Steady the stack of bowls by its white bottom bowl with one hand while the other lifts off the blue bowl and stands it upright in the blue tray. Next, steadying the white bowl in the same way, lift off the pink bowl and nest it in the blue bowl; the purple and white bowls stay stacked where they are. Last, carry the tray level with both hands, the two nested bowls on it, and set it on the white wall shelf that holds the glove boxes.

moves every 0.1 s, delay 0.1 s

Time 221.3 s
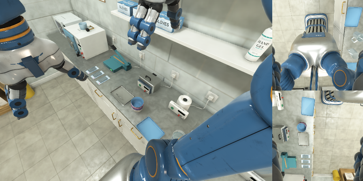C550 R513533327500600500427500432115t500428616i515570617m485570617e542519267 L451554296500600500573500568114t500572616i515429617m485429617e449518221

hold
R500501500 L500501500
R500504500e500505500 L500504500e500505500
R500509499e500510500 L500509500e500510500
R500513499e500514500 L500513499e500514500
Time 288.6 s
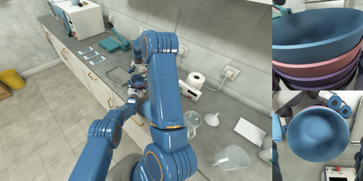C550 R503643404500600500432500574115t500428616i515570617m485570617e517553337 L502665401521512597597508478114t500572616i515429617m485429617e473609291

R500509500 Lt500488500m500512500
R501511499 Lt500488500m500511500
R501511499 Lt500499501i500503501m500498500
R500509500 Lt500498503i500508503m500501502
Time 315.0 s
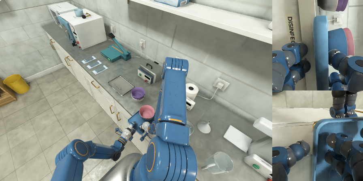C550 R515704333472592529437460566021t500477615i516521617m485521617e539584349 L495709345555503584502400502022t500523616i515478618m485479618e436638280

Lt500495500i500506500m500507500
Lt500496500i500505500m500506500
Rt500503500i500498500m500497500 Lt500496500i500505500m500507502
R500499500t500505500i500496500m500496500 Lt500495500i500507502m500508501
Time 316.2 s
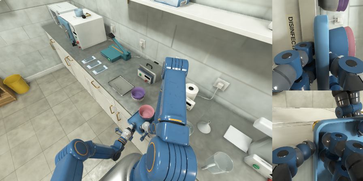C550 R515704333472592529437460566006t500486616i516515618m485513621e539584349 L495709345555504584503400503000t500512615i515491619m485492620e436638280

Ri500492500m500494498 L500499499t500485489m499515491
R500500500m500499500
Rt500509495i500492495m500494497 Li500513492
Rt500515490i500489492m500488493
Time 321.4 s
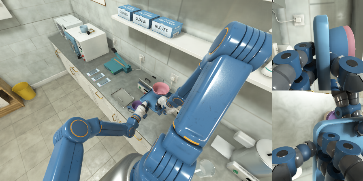C550 R538662353473592529436460566000t500487615i516508618m485508619e558540314 L518668364555505583503400504000t500512615i515491619m485492619e443610291

R512472500500500501500 L513471500
R513467498 L514466498
R516461497500500501500 L516460496501499499500
R518458495 L518457495e510466500
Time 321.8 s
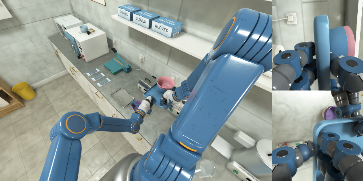C550 R544648353472592529436460565000t500487615i516508618m485508619e552531304 L524654364554504584502400504000t500512615i515491619m485492619e444601291

R519457494499500501500 L519456494
R519457495499499501500 L519456495
R518457496 L519457495501499498500
R517456496 L518456495
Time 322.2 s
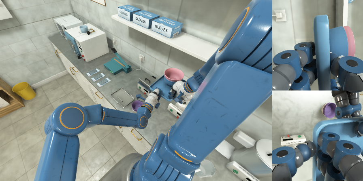C550 R552629351472592529435460565000t500487615i516508618m485508619e545523290 L532635362554504584503400503000t500512615i515491619m485492619e447586291

R518456496 L518456495501499499500e512467492
R518457495 L519456495
R519457495500499501500 L519456495
R520458498 L520457497501499499500
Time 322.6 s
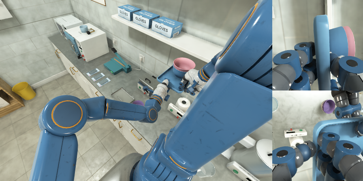C550 R561610349473592528435460565000t500487615i516508618m485508619e539519280 L540616360553504585502400503000t500512615i515491619m485492619e453572288

R522460502 L523459500
R526466508 L527466508
R531475516500501502500 L532474515e529495497
R533486522 L534485521501501499500
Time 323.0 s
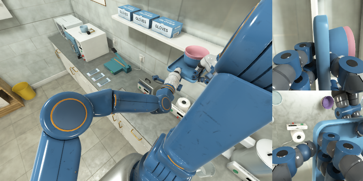C550 R572593351472592528434460564000t500487615i516508618m485507619e539519279 L551599362552504585502400503000t500512615i515491619m485492619e460563284

R532496525500501501500 L533495525
R527501525500502500500 L528501525501501499500
R523502523 L524503523
R520503520501501501500 L522503520501501498500
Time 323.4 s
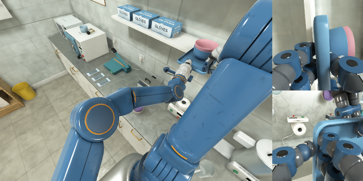C550 R585592361472592528436461566000t500487615i516508618m485508619e546523290 L565597373554504584503400503000t500512615i515491619m485492619e473569285

R519503517501502501500 L520503518
R518503516 L519503516
R515502515 L516502515501500499500
R512502512 L513502512
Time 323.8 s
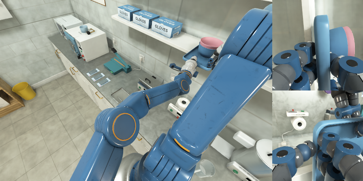C550 R594593369473592529437460566000t500487615i516508618m485507619e553529299 L574599381555503583502400503000t500512615i515491619m485492619e486579285

R509501510500501501500 L510502509501500499500
R506500506 L506501505t501484487i499512493m498514491
R502500502 L502501501501500499500e503509500
Rm499484490 Le496508503
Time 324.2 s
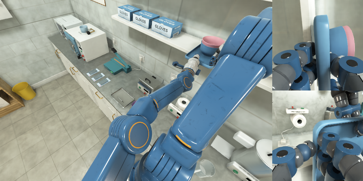C550 R598593373472592529437460567000t500487615i516508618m485508619e557533304 L578599385556503583502400503000t500512615i515491619m485492620e495587283

R498500500500501500500 L499500499e495509504
Le495510504
L500499500e495511503
R502500502 L503500502e504511499
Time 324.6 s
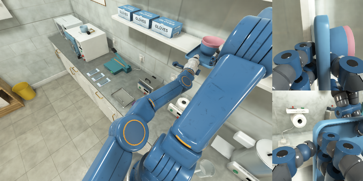C550 R598593373473592529437460567000t500487615i516507618m485508619e557533304 L577599385556503583502400503000t500512615i515491619m485492619e493590285

R504500503 L505499503e513510495
R504503502 L504502502e511510496
R502506500 L502506500e504509499
R500506500 L500505499e501506502
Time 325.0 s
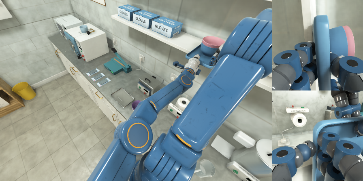C550 R599594374473592529437460567000t500487615i516508618m485508619e558534305 L579600386556503583502400503000t500512615i515491619m485492619e496593284

R499506500i500489493 L499505499e499506501
R499504500 L499503500e499506500
R500503500 L500502500e500505500
L501501499e499502499
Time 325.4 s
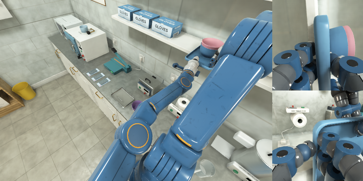C550 R599597375473592529437460567000t500487615i516508618m485508619e559534306 L579603386556503583502400503000t500512615i515491619m485492619e497595284

R500500499 Le500501500
hold
hold
L500500499500500500500t501486490i499509495m498511494
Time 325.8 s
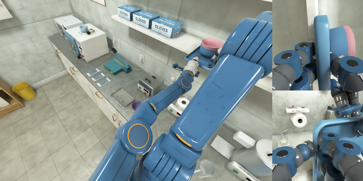C550 R599597374473592529437460567000t500487615i516508618m485508619e558534306 L579603386556503583502400502000t500512615i515491619m485492619e497596284

L500499499t500494496i500504498m499505498
L500499499500500500500t500501500i500500499m500499500
Lt500501500i500496500m500499501
Lt500501500i500497498m500498501
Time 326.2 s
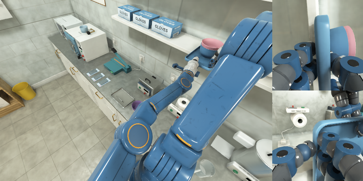C550 R599597374473592529437460567000t500487615i516508618m485508619e558534306 L579603386556504583503400503001t500514615i515490619m485492620e496595284

Lt500501499i500494499m500500496
Lt500504499i500493500m500494498
Lt500511499i500488500m500484497
L500499500t500516499i500487500m499478497
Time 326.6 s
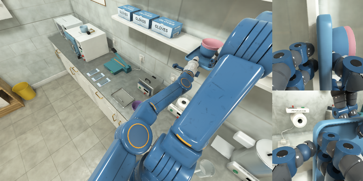C550 R599597375473592529437460567000t500487615i516508618m485508619e558534306 L579603386556504583503400503007t500518615i515485618m485490618e497595284

Lt500514500m500485500
Lt500505501
Lt500500501m500497501
Rm500483489 Lt500498501
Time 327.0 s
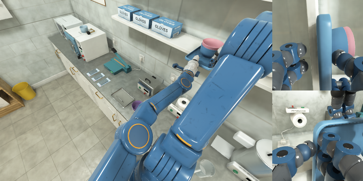C550 R599597375473592529437460567000t500487615i516508619m484507619e559535306 L579603386556504583502400503033t500530615i515475617m485474617e497595284

hold
L500499499t500499500
hold
Rm500485490 L500498500
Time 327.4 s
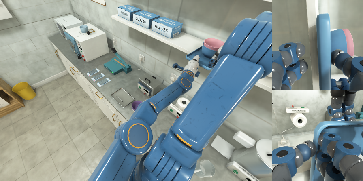C550 R599597375473592529438460567000t500487615i515509619m484506619e559535306 L579603386556504583502400503033t500529616i515474617m485473617e497595284

L500497500
hold
L500498499
hold
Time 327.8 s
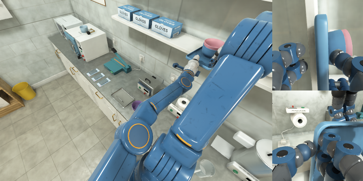C550 R599597375473592529438460567000t500487615i515509619m484506619e559535306 L579603386556504583502400503032t500529616i515473617m485473617e497595284

L495498495e483496508
Ri501487492 L489498488
L481499483
L474501480
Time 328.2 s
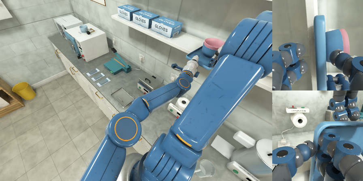C550 R599597375473592529438460567000t500487615i515509619m484506619e558534306 L575601382556504583502400503032t500529616i515473617m485473617e489592287

R503499502 L467509485
R508499506 L461517493
R512499510 L459522498
R514498513 L459523501
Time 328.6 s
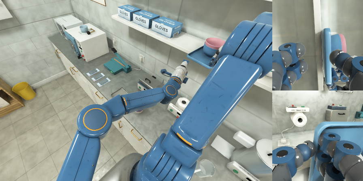C550 R601597377473592529438460567000t500487615i515509619m484506619e560536308 L560606377555503583502400502032t500529616i515473617m485473617e468590292

R512498511i502486491m501486491 L464521501
R508498507 L470517500
R504498503 L477512499
L484508499
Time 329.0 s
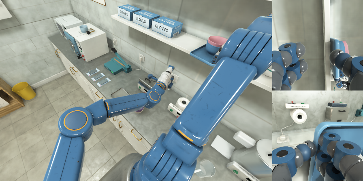C550 R605596381472592529438460567000t500487615i515509619m484506619e564542312 L545615377556504583502400503032t500529616i515473617m485473617e452596292

L492505500
hold
hold
hold
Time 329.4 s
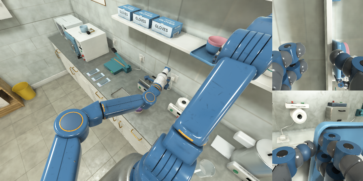C550 R606596381472592529438460567000t500487615i515509619m484506619e564542312 L542617377556504583502400503032t500529616i515473617m485473617e448598292

R501501499
R500503500
R500503500
R500503500
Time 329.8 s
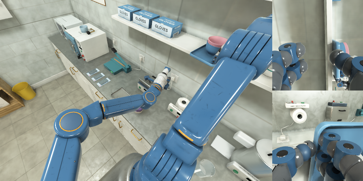C550 R606597381473592529438460567000t500487615i515509619m484506619e564542312 L542617377556504583502400503032t500529616i515473617m485473617e448598292

hold
R500500499
hold
hold
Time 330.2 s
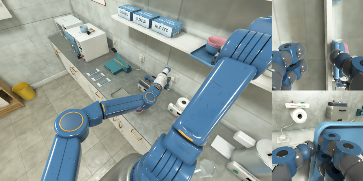C550 R606598381473592529438460567000t500487615i515509619m484506619e564542312 L542617377556504583502400503032t500529616i515473617m485473617e448598292

Rt500508495i501492495m501493496
R500500499t500501500i500499500m500501500
Rt500499500i500504499m500501501
Rt500498500i500503497m500502501
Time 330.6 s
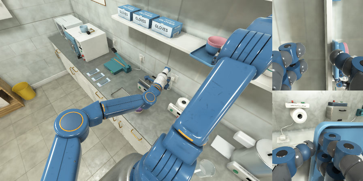C550 R606598381473592529438460567000t500486615i515510620m484507619e564542312 L542617377556504583502400503032t500529616i515473617m485473617e448598292

Ri500503498m500502501
Rt500497500i500505500m500502501
Rt500492500i500509500m500511497
Rt500491500i500506499m501510498
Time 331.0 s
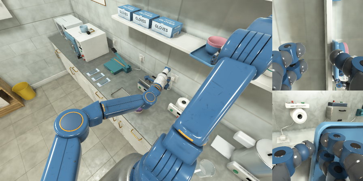C550 R606598381473592529438460567006t500484615i515514618m484509620e564542312 L542617377556504583502400503032t500529616i515473617m485473617e448598292

Rt500495500i500504499
Rt500500501i500502500m501507499
hold
hold
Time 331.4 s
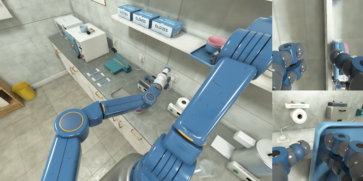C550 R606598381473592529438460567018t500478616i515519617m485518618e564542312 L542617377556504583502400503032t500529616i515473617m485473617e448598292

hold
Rm500501500
hold
Re496500505
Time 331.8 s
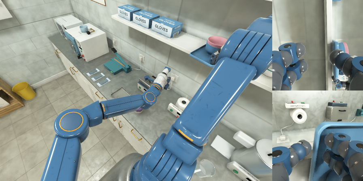C550 R606598381473592529438460567017t500479616i515519617m485519617e564542312 L542617377556504583502400503032t500529616i515473617m485473617e448598292

Re492501509
Re492501509 L499500500
Re493502509
Re493503509
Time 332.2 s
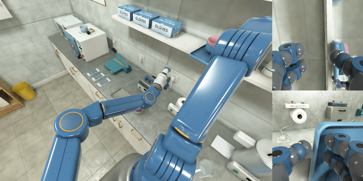C550 R606598381473592529438460567017t500479616i515519617m485519617e561543315 L542617377556504583502400503032t500529616i515473617m485473617e448598292

Re492504510
Re492504510
R500500500e492504511
Re492505511
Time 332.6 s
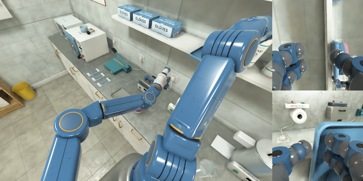C550 R606598381473592529438460567017t500479616i515519617m485519617e558544320 L542617377556504583502400503032t500529616i515473617m485473617e447598292

Re492507511
Re492508512
Re492509513
Re493510513
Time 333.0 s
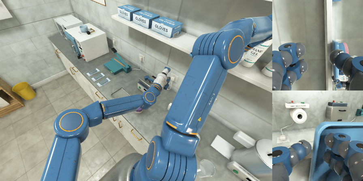C550 R606598381473592529438460567017t500479616i515519617m485519617e554547325 L542617377556504583502400503032t500529616i515473617m485473617e448598292

R499497499e493506509
R495489496e493497501
R489485494501501498500
R479484495501504494500
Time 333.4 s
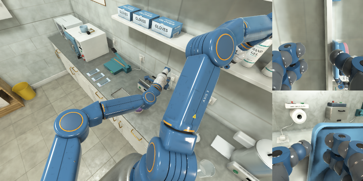C550 R604595380473592530438460567017t500479616i515519617m485519617e551548328 L542617377556504583502400503032t500529616i515473617m485473617e447598292

R471489496501506491500
R469499498502506489500
R470506500502506488500e455480486
R472513503501506489500e453492496
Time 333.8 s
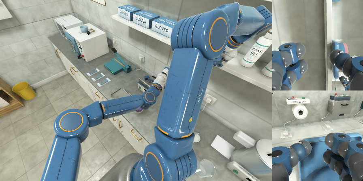C550 R592593379489593534439467571017t500479616i515519617m485519617e536535320 L542617377556503583502400503032t500529616i515473617m485473617e448598292

R475518505501505490500e457498500
R484517505501504493500e472502503
R495513505501502496500
R501507504
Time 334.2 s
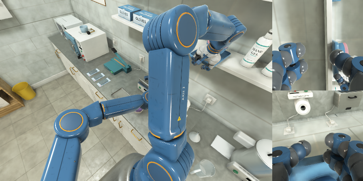C550 R584600380504593536440473575017t500479616i515519617m485519617e519534319 L542617377556504583502400503032t500529616i515473617m485473617e448598292

hold
R501500500
hold
hold
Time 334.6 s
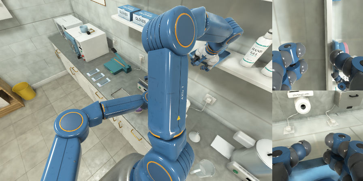C550 R584601381505593536440474575017t500479616i515519617m485519617e518534320 L542617377556504583502400503032t500529616i515473617m485473617e447598292

hold
R505500503
R510500507
R513500510
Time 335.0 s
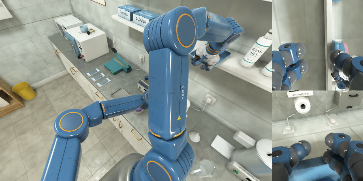C550 R585601382505593536440474575017t500479616i515519617m485519617e519535320 L542617377556504583502400503032t500529616i515473617m485473617e448598292

R515500512
R516500513m499500500
R515500512
R512499508
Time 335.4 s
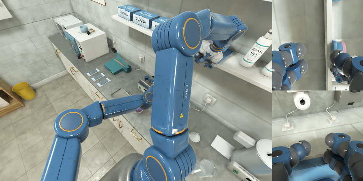C550 R591601388504593536440474575017t500479616i515519617m486519617e525538325 L542617377556504583502400503032t500529616i515473617m485473617e448598292

R507499504
R503500502m499501500
hold
Rm498501500
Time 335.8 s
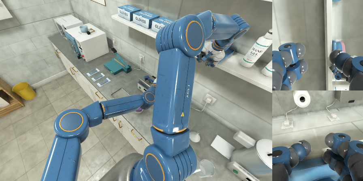C550 R594601390504593536440474575017t500479616i515519617m485519617e528541327 L542617377556504583502400503032t500529616i515473617m485473617e448598292

hold
R500499499
R496498493m499500501
R492497486
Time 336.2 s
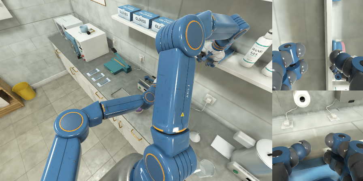C550 R594601389505593536440473575018t500479616i515519617m484520617e528541327 L542617377556504583502400503032t500529616i515473617m485473617e448598292

R487495479m501500500
R484493474
R484494475
R486495478
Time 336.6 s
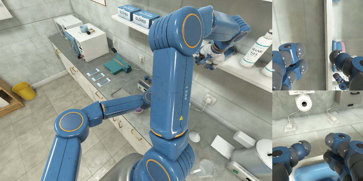C550 R588599380505593537440473575018t500479616i515519617m484520617e522535320 L542617377556504583502400503032t500529616i515473617m485473617e448598292

R490496484
R494498490
R497499495
R499499498
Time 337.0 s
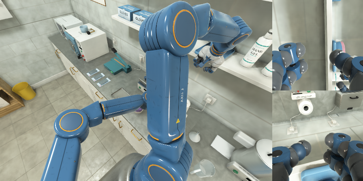C550 R584598374505593537440473575018t500479616i515519617m485520617e516531315 L542617377556504583502400503032t500529616i515473617m485473617e448598292

hold
hold
hold
hold
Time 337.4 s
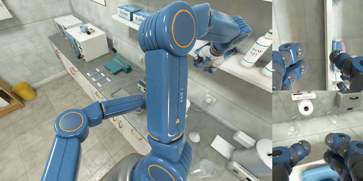C550 R584597373505593536440473575018t500479616i515519617m485520617e516531315 L542617377556504583502400503032t500529616i515473617m485473617e448598292

hold
hold
hold
hold
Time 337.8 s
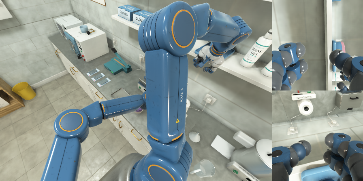C550 R584597373505593536440473575018t500479616i515519617m485520617e516531315 L542617377556504583502400503032t500529616i515473617m485473617e448598292

hold
hold
hold
hold
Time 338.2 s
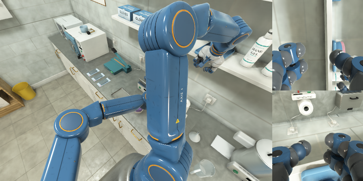C550 R584597373505593536440473575018t500479616i515519617m485520617e516531315 L542617377556504583502400503032t500529616i515473617m485473617e448598292

hold
hold
hold
hold
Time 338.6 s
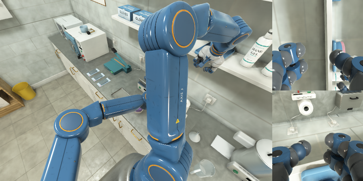C550 R584597373505593536440473575018t500479616i515519617m485520617e516531315 L542617377556504583502400503032t500529616i515473617m485473617e448598292

done
